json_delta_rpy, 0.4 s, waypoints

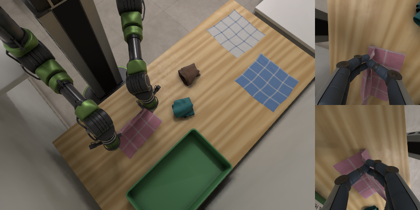R 436 -208 880, -24 6 -97, -93 27 25, 0, tips 0 -4 145, 12 5 147, -12 4 147. L 411 -1 865, -24 -4 -97, 96 14 -24, 0, tips 0 7 145, 12 -3 146, -12 -5 147. Base. Camera 675 -167 1750, -24 23 -94, 68 74 1

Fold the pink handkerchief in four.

{"right": {"position": {"x": 29.1, "y": 2.0, "z": -8.9}, "rotation": {"roll": 0.1, "pitch": -0.6, "yaw": 0.4}, "thumb": {"thumb_x": 0.0, "thumb_y": 24.6, "thumb_z": -15.3}, "index": {"index_x": 0.0, "index_y": -21.2, "index_z": -11.5}, "middle": {"middle_x": 0.0, "middle_y": -20.8, "middle_z": -11.3}}, "left": {"position": {"x": 20.7, "y": 0.3, "z": -7.9}, "rotation": {"roll": -0.2, "pitch": -0.7, "yaw": 2.6}, "thumb": {"thumb_x": 0.0, "thumb_y": -25.6, "thumb_z": -15.3}, "index": {"index_x": 0.0, "index_y": 18.3, "index_z": -10.5}, "middle": {"middle_x": 0.0, "middle_y": 21.1, "middle_z": -11.4}}, "base": {"forward": -0.3, "left": -0.2, "turn_left": 0.0}}
